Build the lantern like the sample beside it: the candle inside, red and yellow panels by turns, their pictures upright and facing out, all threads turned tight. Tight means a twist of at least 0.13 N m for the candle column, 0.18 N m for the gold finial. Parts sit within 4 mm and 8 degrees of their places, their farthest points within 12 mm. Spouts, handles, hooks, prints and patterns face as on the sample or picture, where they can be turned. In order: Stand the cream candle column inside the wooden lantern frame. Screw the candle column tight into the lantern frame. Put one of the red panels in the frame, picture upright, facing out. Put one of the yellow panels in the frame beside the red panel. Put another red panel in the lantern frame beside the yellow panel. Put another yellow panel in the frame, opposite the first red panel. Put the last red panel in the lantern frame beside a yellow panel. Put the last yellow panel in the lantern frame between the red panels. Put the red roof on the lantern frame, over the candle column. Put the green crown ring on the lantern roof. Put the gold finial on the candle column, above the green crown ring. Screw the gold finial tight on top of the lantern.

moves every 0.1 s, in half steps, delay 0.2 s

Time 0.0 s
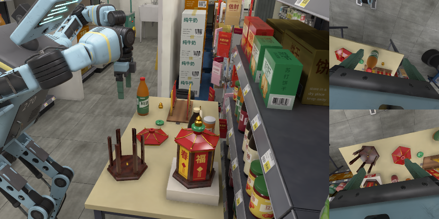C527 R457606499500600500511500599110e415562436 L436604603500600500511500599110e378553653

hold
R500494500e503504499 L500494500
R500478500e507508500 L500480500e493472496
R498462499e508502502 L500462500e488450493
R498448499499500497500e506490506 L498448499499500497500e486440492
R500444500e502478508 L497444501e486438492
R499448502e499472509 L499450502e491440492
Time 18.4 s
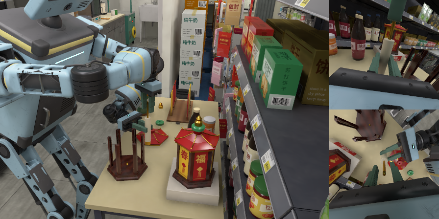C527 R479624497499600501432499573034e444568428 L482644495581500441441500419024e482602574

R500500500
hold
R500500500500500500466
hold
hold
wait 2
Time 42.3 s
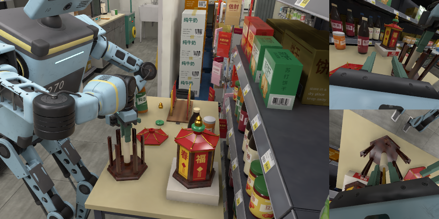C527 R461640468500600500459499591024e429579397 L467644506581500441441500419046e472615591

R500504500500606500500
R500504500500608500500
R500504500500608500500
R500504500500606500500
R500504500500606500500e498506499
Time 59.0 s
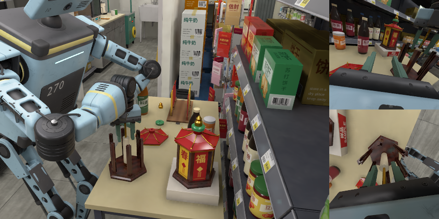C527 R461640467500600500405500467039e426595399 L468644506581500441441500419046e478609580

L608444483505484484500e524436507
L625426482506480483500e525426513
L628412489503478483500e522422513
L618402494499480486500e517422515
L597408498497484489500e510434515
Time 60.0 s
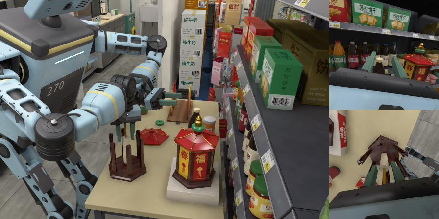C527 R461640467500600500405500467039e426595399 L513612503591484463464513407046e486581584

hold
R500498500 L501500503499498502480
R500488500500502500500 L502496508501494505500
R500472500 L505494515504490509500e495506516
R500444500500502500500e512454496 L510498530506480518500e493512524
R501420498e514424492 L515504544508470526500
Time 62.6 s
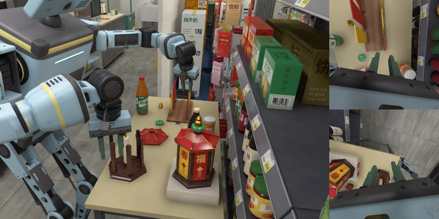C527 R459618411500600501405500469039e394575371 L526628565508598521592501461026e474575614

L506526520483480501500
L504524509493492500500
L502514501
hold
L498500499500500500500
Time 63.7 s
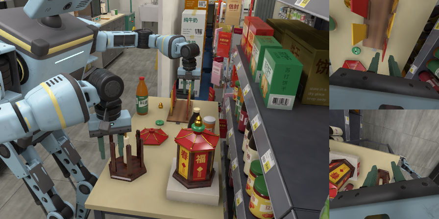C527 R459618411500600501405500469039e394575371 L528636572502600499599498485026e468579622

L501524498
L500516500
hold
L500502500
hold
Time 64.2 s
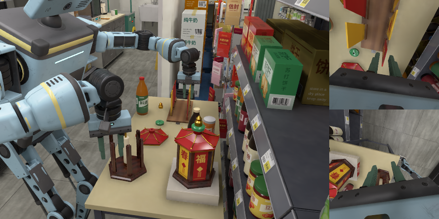C527 R459618411500600501405500469039e394575371 L528642572502600499599498485026e468581621

hold
L500500500500500500474
hold
hold
hold
hold
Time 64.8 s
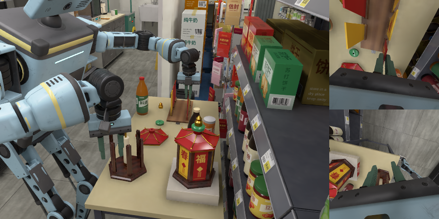C527 R459618411500600501405500469039e394575371 L528642572502600499599498485003e468581621

hold
L500488500
L498474499
L494454491
L485440482500502500500
L465434458500508500500
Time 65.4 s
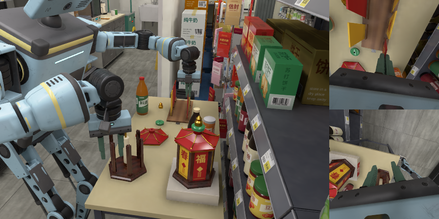C527 R459618411500600501405500469039e394575371 L528638572502600499599498485002e468580621

L446440435500514500500
L434450420501516503500
L431456414501516503500e520486475
L428462410499516502500e525484466
L428466410499516502500
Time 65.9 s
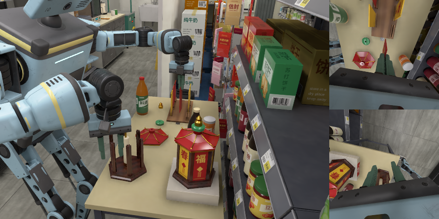C527 R459618411500600501405500469039e394575371 L515623557502600499597498475002e469576620

L427470412499516502500
L427468412500516500500
L425470411502516501500
L426472409501516503500e536482426
L426474409499518502500
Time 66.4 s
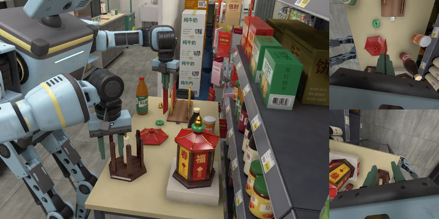C527 R459618411500600501405500469039e394575371 L496614532502600499592498461002e477573608

L426474409499518502500
L425474411499516502500
L426474409499516502500
L426476409500516500500e512468395
L426478409500518500500e503446399
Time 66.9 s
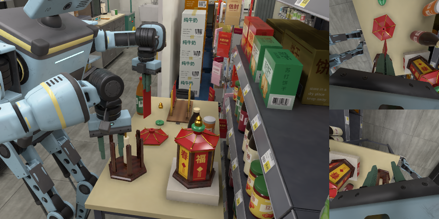C527 R459618411500600501405500469039e394575371 L477607508500600499585499447002e486569585

R500500500 L425480411499518502500e494452398
L429482413499516502500
L437490422500514500500
L448496438500512500500
L467504462
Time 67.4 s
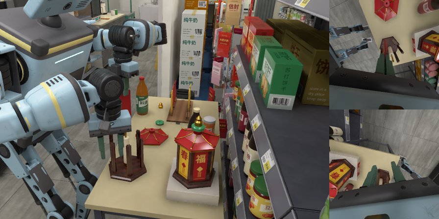C527 R459618411500600501405500469039e394575371 L458602484500600500576500435002e486560557

L484512481499504502500
L495510492
hold
L500500500
hold
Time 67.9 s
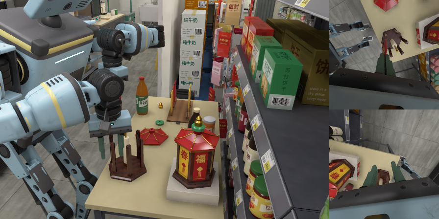C527 R459618411500600501405500469039e394575371 L452603476499600500572500431002e484560545

hold
L502504501
L502506501
L500508500
L500508500
L500510500
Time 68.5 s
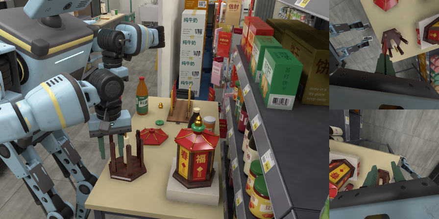C527 R459618411500600501405500469039e394575371 L452604476499600500572500431002e484561545

L500510500
L500510500
L500508500
L500508500
L500508500
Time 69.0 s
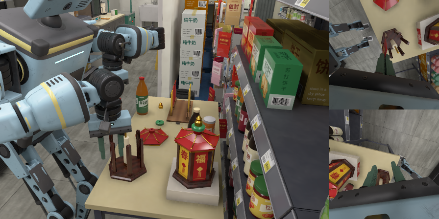C527 R459618411500600501405500469039e394575371 L452606476499600500572500431002e484562545

hold
hold
hold
L500512500
L500528500
L499554502
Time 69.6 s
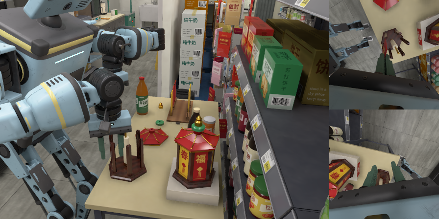C527 R459618411500600501405500469039e394575371 L452608476499600500572500431002e484563545

L500574500498500499500e504534505
L500586500
L500586500
L500582500
L500570500
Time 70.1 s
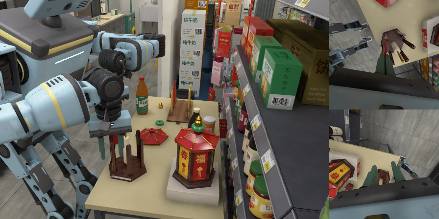C527 R459618411500600501405500469039e394576371 L452623476500600499572500431002e485570546

L500550500
L500530500
L500514500
hold
hold
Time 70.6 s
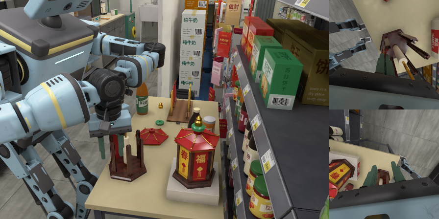C527 R459618411500600501405500469039e394575371 L452639476500600499572500431002e485580546

L500502500500500500523
hold
hold
hold
hold
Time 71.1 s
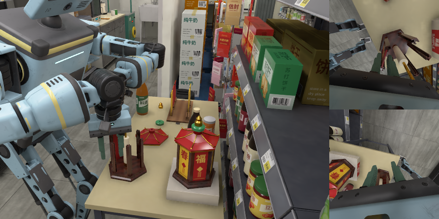C527 R459618411500600501405500469039e394575371 L452640476500600500572500431024e485580546

hold
hold
R499492497 L500488500
R498484492 L501476505
R491478472 L513468524500496500500
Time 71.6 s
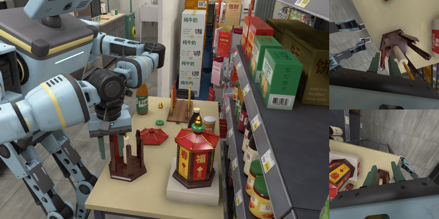C527 R459618411500600501405500469039e394575371 L452640476500600499572500431025e485580546

R484482453 L527468549500492500500e514474555
R481494442 L541474576500488500500
R482508445 L551482598500484500500
R488518462 L556490609500482500500
R496518484 L559492608500482500500
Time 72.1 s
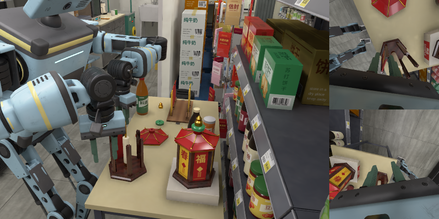C527 R456615399500600501405500469039e386574368 L459632492500600499578499437025e488575564

L559494608500482500500
R500504500 L559496608501482498500e476488625
L556496609501482498500e464486621
L556496609502482501500
L559496608500482500500
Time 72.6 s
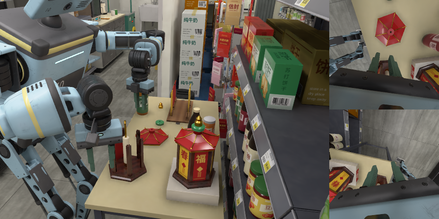C527 R455618397500600501405500469039e384575368 L473630518501600499587498450025e484574592

L559500608501482498500
L559500608501484498500
L557500607501484498500
L556502609500482500500
L558502610500482500500
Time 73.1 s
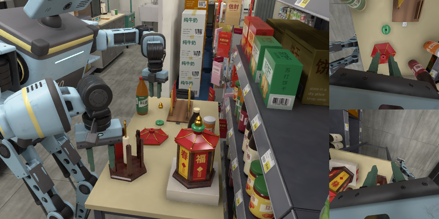C527 R455617397500600501405500469039e384575368 L488630547502600499593498464025e469573620

L559504608501482498500
L556508604503482499500
L549514593503484499500
L540516573501488498500
L524520545
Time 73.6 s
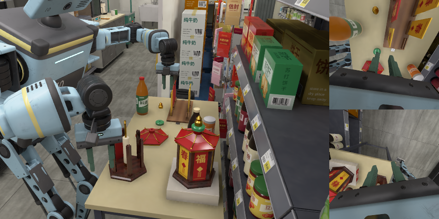C527 R455617397500600501405500469039e384575368 L503631576502600499598498480025e454573635

L510520518500496500500
L502514504500498500500
hold
hold
L500500500
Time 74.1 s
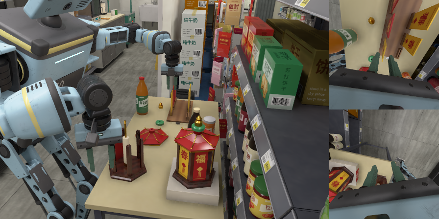C527 R455617397500600501405500469039e384575368 L507635584502600499599498485025e450574637

hold
L500506500
L501514498
L501524498
L500528500e504498498
L500526500
L500516500
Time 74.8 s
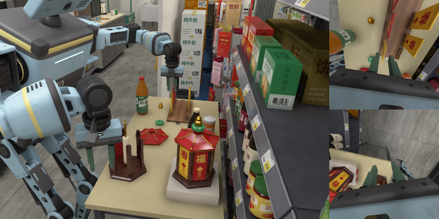C527 R455617397500600501405500469039e384575368 L507638584502600499599498485025e451574637

hold
L500502500
hold
hold
L500500500500500500475
hold
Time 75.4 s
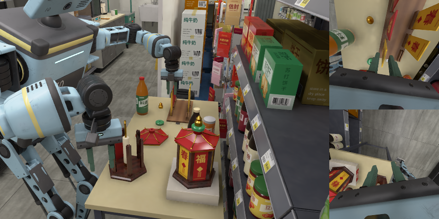C527 R455617397500600501405500469039e384575368 L507642584502600499599498485025e451574637

hold
hold
hold
hold
L500488500
L499472497
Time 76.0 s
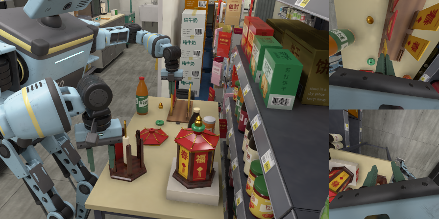C527 R455617397500600501405500469039e384575368 L507642584502600499599498485002e451574637

L491454483500498500500
L481442463500496500500
L465444430500492500500
L453450404500490500500
L446458393502490501500e553488459
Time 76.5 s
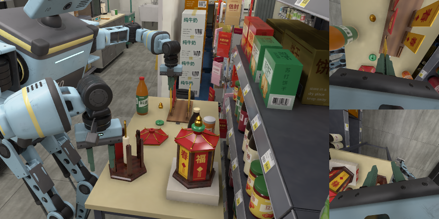C527 R455617397500600501405500469039e384575368 L505633581503600499599497486002e451573637

L447460391501490503500e559484449
L444462391499488502500e562484437
L445460390497488501500
L444466391499488502500
L445466390499488502500
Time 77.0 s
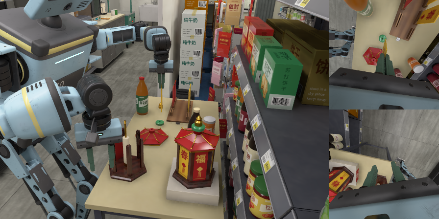C527 R455617397501600500405501469039e384575368 L492621553503600500600497496002e465569625

L445466390499488502500e558474397
L445466390499488502500e551468388
L443466389499488502500e542468383
L443470389499490502500e533472380
L445468390499490502500e522472375
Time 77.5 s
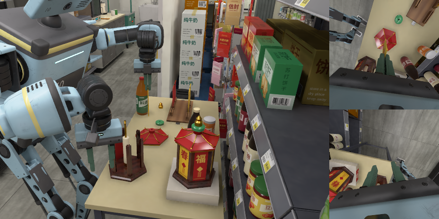C527 R455617397500600501405500469039e384575368 L478612523502600500600498507002e481564600

L445472390499488502500e511472373
L444472387497488501500e499470373
L444474387498488499500
L442478388500488500500
L444486391499488502500
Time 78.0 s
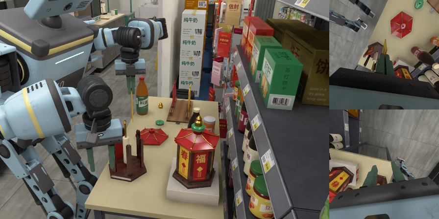C527 R455617397500600501405500469039e384575368 L463604493501600500598499518002e486556566

L449496402497490501500
L460508420497492501500e470496421
L476518451
R500500500 L490522478
L499516495
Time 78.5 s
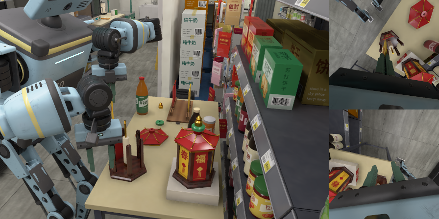C527 R455617397500600501405500469039e384575368 L449601466500600500596500527002e479552536

hold
L502502501
hold
hold
hold
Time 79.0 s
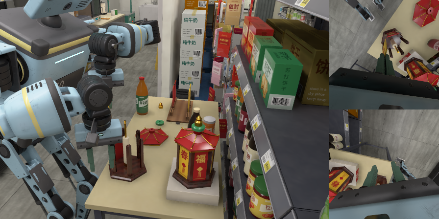C527 R455617397500600501405500469039e384575368 L448604463500600499596500528002e479554534

hold
L502504501500498500500
L502508501
L500510500
L500510500
L500510500
L500506500
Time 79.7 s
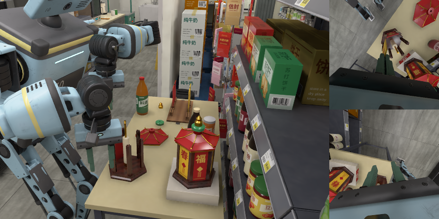C527 R455617397500600501405500469039e384575368 L448606463500600499596500529002e479554534

hold
hold
L498514499
L500530500
L500552500
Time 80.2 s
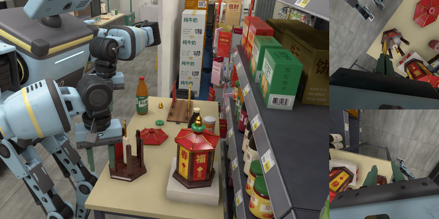C527 R455617397500600501405500469039e384575368 L448607463500600499596500528002e479555534

L500572500
L500586500e503540495
L500590500
L500582500
L499570502
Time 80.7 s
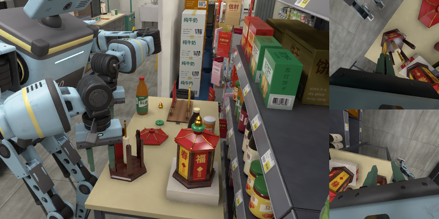C527 R455617397500600501405500469039e384575368 L448623463500600500596500528002e480563533

L500550500
L500530500
L500512500
L500504500
hold
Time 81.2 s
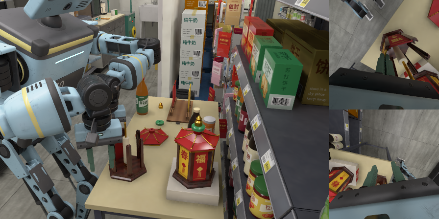C527 R455617397500600501405500469039e384575368 L448639463500600499596500528002e480572532

hold
L500502500500500500523
hold
hold
hold
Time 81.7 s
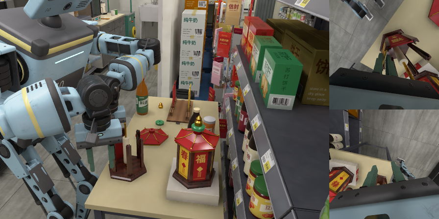C527 R455617397500600501405500469039e384575368 L448640463500600500596500528016e480573532

hold
hold
R499492497 L500488500
R496484491 L502476504
R490480470 L513468529501502498500
R482484452 L526468558501506498500e525472559
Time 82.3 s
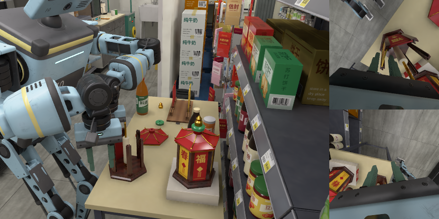C527 R455616396500600501405500469039e384575368 L448638463500600499596500528025e480572532

R479496443 L540476585500508500500e530474586
R479510445 L549484604500510500500
R488518462 L553490614500510500500
R494520482 L552492615502510501500
R499512495 L552494615503510499500e505490627
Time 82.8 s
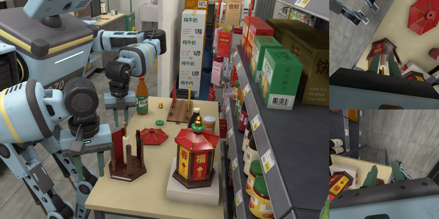C527 R451615384500600501405500469039e377574366 L457632483501600499597499522025e486567550

L552496615501510498500e493490631
L552496615500510500500e482496631
L553496614502510501500e472500632
L553498614503512499500e461504626
L553496614501512498500e449502619
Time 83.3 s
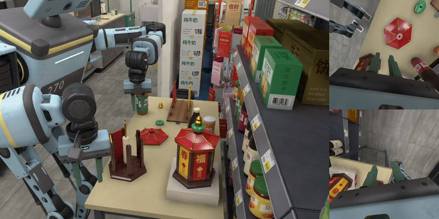C527 R450617382500600501405500469039e375574366 L471630514501600499599499513025e486565586

L552500615501510498500e440506615
L553498614501510498500e433506607
L553500614501510498500e430508593
L553500614502510501500
L552500615502510501500
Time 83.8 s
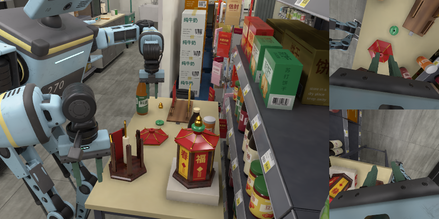C527 R450617382500600501405501469039e375574366 L484630545502600499600498503025e471566618

L552502615501510498500
L553502614501512498500
L553502614501512498500
L553506614501510498500
L552508611501510498500
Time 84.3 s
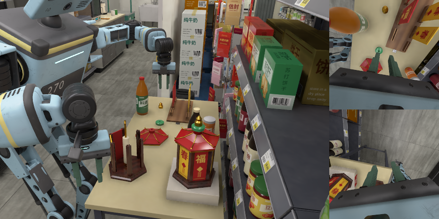C527 R450617382500600501405500469039e375574366 L498630576502600499600498493025e452570636

L546510598501510498500
L536514580501508498500
L522520548
L511522521
L503514507
